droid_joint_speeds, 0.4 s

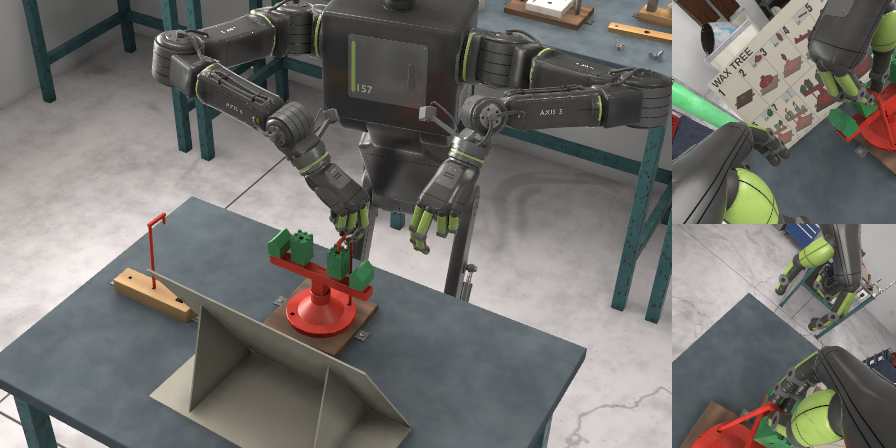R joints 102 25 -98 96 106 -48 -10, 463 45 210, 2 2 -100, 21 98 2, 2, tips 16 37 125, 24 54 126, 6 54 126, -10 42 58, -21 41 53. L joints 110 62 -99 123 77 -65 45, 456 201 239, 0 1 -100, -94 34 0, 63, tips 15 -8 125, 24 -86 125, 6 -85 126, -10 -40 66, -21 -39 60. Torso joints 468. Base. Camera 1808 512 1327, -74 -27 -61, -34 94 -1

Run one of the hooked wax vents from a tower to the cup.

[-0.02, 0.01, -0.01, 0.01, -0.02, 0.01, 0.00, 1.00, 0.000, 0.000, 0.000, 0.000, 0.000, 0.000, 0.000, 0.000, 0.000, 0.000, 0.000, 0.000, 0.000, 0.000, 0.000, 0.00, 0.00, 0.00, 0.00, 0.00, 0.00, 0.00, 0.35, 0.000, 0.000, 0.000, 0.000, 0.000, 0.000, 0.000, 0.000, 0.000, 0.000, 0.000, 0.000, 0.000, 0.000, 0.000, 0.000, 0.000, 0.000, 0.000]
